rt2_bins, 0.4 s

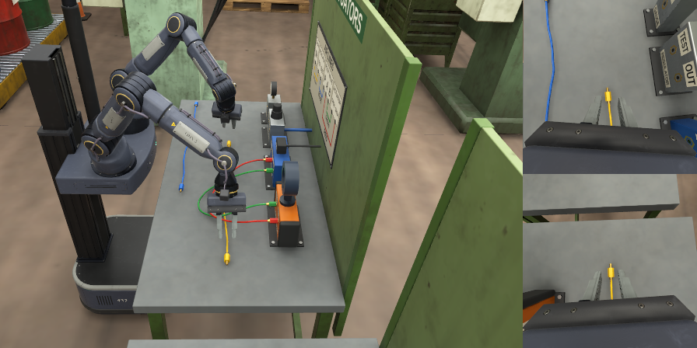R 490 -552 109, 2 -42 -91, -100 -5 0, 30. L 484 60 111, 7 41 -91, 98 -18 0, 30. Base. Camera 514 -1435 1027, 6 79 -62, 100 -4 5

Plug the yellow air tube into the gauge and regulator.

0 124 125 98 129 128 84 186 124 133 97 129 128 169 186 128 128 128
